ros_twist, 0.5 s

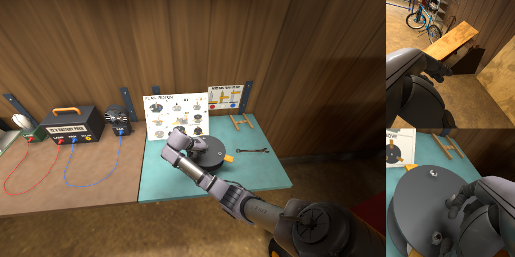R 464 -514 159, 0 0 -100, -35 -94 0, 16, tips 16 25 109, 23 68 110, 5 43 74, -11 40 66, -27 37 59. L 538 460 522, 71 41 -57, 50 -87 0, 96, tips 15 12 123, 26 -105 124, 5 -106 125, -16 -106 122, -40 -102 103. Base. Head -58 45. Camera 203 -69 853, 37 -60 -71, -85 -53 0

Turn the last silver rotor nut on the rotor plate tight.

right_twist: {linear: {x: -0.154, y: 0.061, z: 0.088}, angular: {x: -0.54, y: -0.25, z: 0.23}}
right_gripper: {position: 0.016}
right_thumb: {thumb_x: 0.000, thumb_y: 0.000, thumb_z: 0.000}
right_index: {index_x: 0.000, index_y: 0.000, index_z: 0.000}
right_middle: {middle_x: 0.000, middle_y: 0.000, middle_z: 0.000}
right_ring: {ring_x: 0.000, ring_y: 0.000, ring_z: 0.000}
right_little: {little_x: 0.000, little_y: 0.000, little_z: 0.000}
left_twist: {linear: {x: 0.000, y: 0.000, z: 0.000}, angular: {x: 0.00, y: 0.00, z: 0.00}}
left_gripper: {position: 0.096}
left_thumb: {thumb_x: 0.000, thumb_y: 0.000, thumb_z: 0.000}
left_index: {index_x: 0.000, index_y: 0.000, index_z: 0.000}
left_middle: {middle_x: 0.000, middle_y: 0.000, middle_z: 0.000}
left_ring: {ring_x: 0.000, ring_y: 0.000, ring_z: 0.000}
left_little: {little_x: 0.000, little_y: 0.000, little_z: 0.000}
cmd_vel: {linear: {x: 0.000, y: 0.000}, angular: {z: 0.000}}
head: {pan: 0.00, tilt: 0.00}
